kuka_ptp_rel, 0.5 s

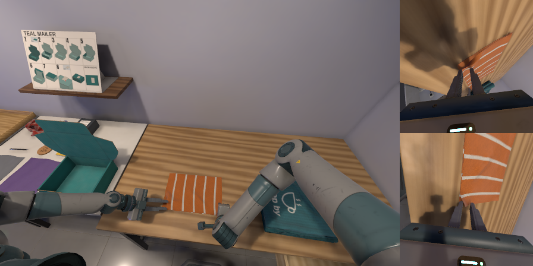R joints 67 4 -144 112 -163 81 56, 420 -52 830, 54 0 -84, 84 -1 54, 22. L joints 30 62 -89 102 126 -6 58, 411 233 835, 30 -69 -66, 91 -1 42, 22. Torso joints 934. Base. Head 8 45. Camera 136 14 1661, 70 10 -71, 14 -99 0

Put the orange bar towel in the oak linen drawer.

R: PTP_REL {A1 0.07, A2 4.05, A3 5.18, A4 3.37, A5 4.61, A6 -2.92, A7 -6.40}
R: GRIP(25.3)
L: PTP_REL {A1 13.40, A2 0.71, A3 -16.67, A4 3.38, A5 -0.78, A6 1.45, A7 9.93}
L: GRIP(25.3)
